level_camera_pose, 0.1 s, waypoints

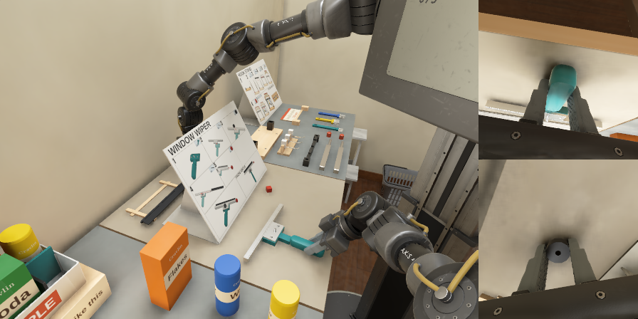R -169 578 935, 0 100 1, 93 0 37, 28. L 207 576 522, -49 83 28, -48 0 -88, 25. Base. Camera 594, 1 51 86, 100 -2 0
R458645484500600501593500537028 L552644381451583528452500412025 B500500500

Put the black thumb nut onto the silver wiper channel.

R458633483500600500593500537000 L552644381451582528452500412001 B500500501
